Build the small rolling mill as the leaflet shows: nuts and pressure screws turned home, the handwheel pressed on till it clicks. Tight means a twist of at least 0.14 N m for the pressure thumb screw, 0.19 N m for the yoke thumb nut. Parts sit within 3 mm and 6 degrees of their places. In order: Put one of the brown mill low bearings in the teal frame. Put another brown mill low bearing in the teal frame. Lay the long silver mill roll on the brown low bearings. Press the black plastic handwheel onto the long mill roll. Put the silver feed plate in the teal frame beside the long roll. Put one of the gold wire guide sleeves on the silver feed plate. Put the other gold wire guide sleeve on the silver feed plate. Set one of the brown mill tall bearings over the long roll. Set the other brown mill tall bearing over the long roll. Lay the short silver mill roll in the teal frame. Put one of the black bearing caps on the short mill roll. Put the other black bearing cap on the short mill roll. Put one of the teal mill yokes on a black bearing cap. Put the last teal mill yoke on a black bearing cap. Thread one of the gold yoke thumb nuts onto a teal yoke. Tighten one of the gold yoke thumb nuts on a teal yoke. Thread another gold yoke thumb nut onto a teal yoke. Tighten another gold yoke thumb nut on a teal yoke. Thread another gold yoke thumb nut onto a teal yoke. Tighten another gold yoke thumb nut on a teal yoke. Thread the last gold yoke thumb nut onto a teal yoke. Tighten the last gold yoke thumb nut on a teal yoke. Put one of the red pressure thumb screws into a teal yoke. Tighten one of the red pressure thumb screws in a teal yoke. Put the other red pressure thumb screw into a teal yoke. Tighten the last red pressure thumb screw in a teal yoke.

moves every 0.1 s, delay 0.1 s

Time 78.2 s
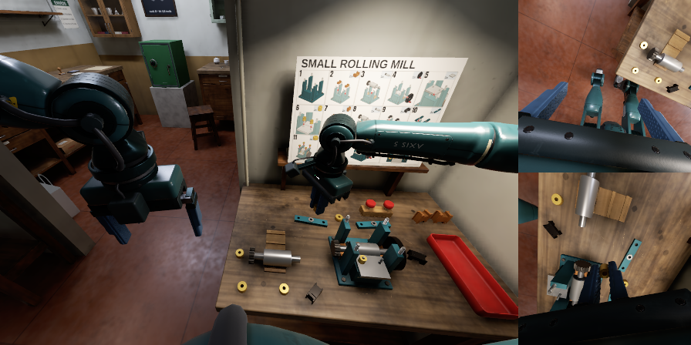C539 R538599333500600501464499593014e605536299 L457574299501600500599499513110e396492264

R550497468499528499500
R550502467500527500500
R549511468500525500500
R545519471499522500500
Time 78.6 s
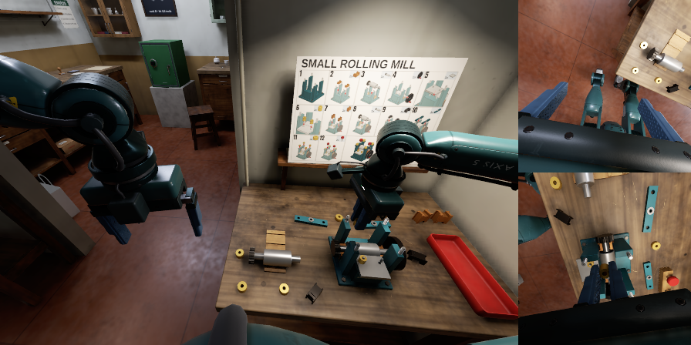C539 R559597320500600501504499600014e622539279 L457574299501600500599499513110e396492264

R532528480499517499500
R518534488499513499500
R508530495500507500500
R503521499500503500500
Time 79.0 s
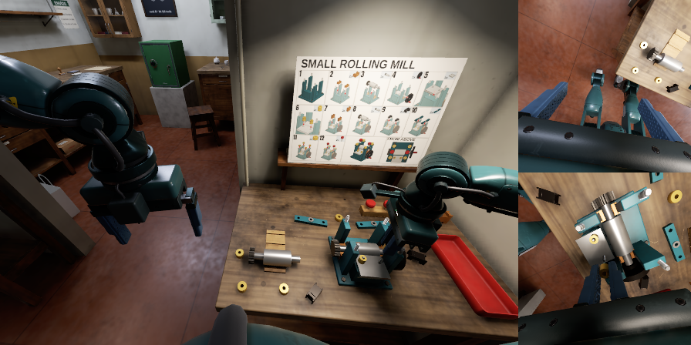C539 R572608311500600500531500595014e629543263 L457574299501600500599499513110e396492264

R500511500
hold
hold
hold
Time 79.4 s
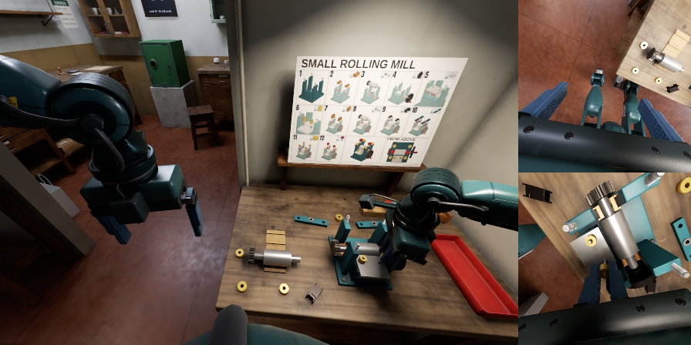C539 R573614310500600500533500594014e629544263 L457574299500600500599500513110e396492264

hold
R500501500
R500502500
R500504500
R500506500
R500506500
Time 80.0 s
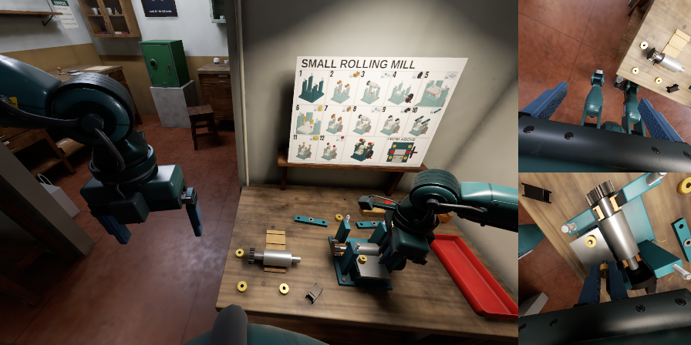C539 R573615310500600500533500594014e629544263 L457574299500600500599500513110e396492264

R500506500
R500506500
R500506500
R500506500
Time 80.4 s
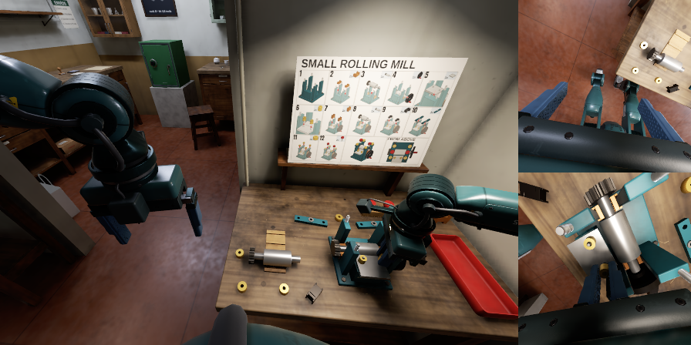C539 R573618310500600500533500594014e629545264 L457574299500600500599500513110e396492264

R500506500
R500505500
R500505500
R500505500
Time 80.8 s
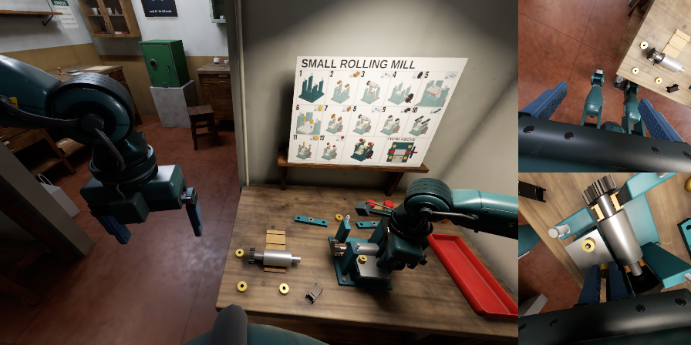C539 R573620310500600500533500594014e629545264 L457574299500600500599500513110e396492264

hold
hold
hold
R500500500
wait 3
R500500500500500500510
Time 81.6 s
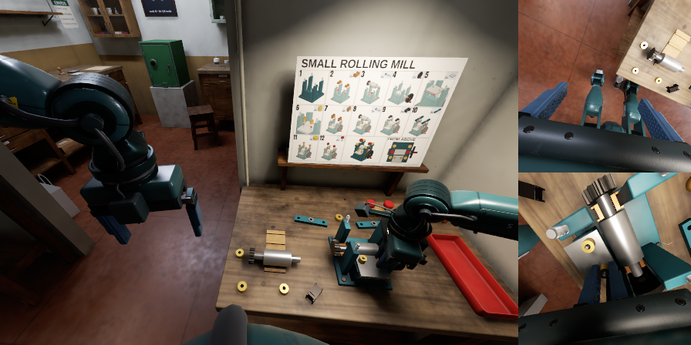C539 R573620310500600500533500594014e629545265 L457574299500600500599500513110e396492264

hold
hold
hold
R500497500
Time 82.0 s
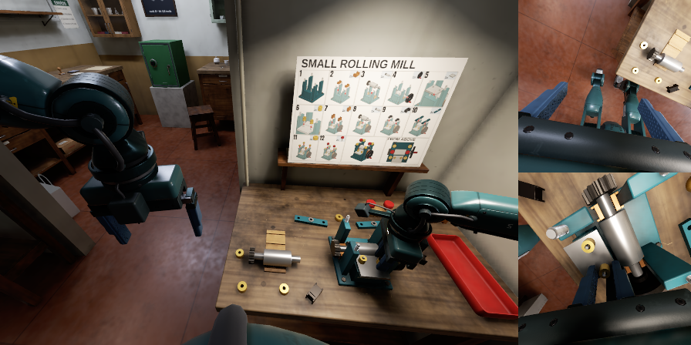C539 R573620310500600500533500594024e629545265 L457574299500600500599499513110e396492264

R500489500
R501477500
R503463501501498500500
R508455506501496500516
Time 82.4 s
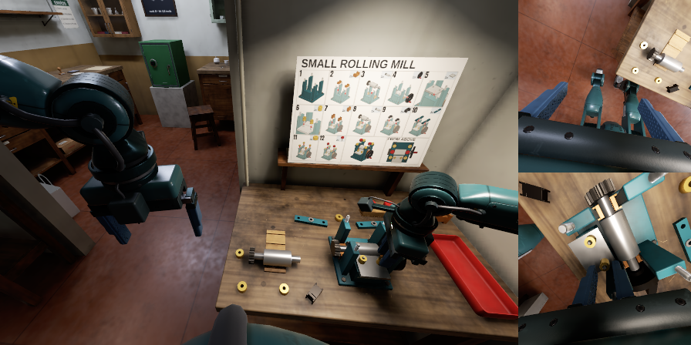C539 R573614310500600500533500594024e629544263 L457574299500600500599499513110e396492264

R518459513500494500500
R529468520500493500500
R538479526501492500500
R542490528501491499500
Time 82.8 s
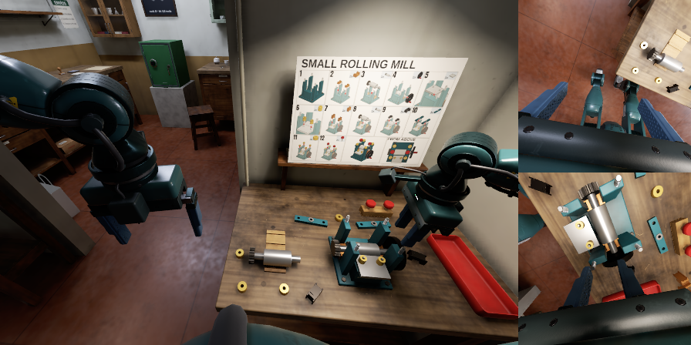C539 R582598317500600501524499597040e630543259 L457574299500600500599499513110e397492264

R543499529501490499500
R543504530502489499500
R543509530502489500500
R543512529502489500500
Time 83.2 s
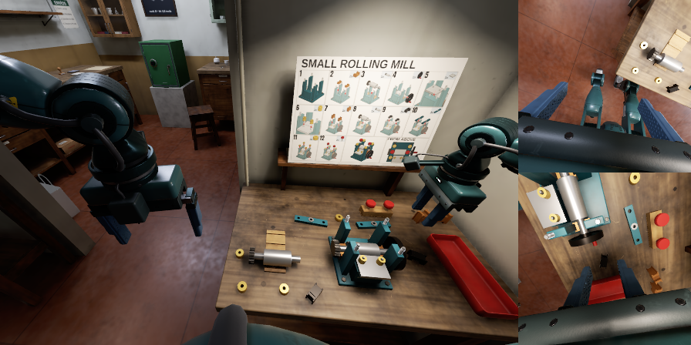C539 R600598329500600503509497600040e630543259 L457574299500600500599499513110e396492264

R542514529502490499500
R541516529502490499500
R540518528502490499500e494498519 Le499500500
R539521527502490499500
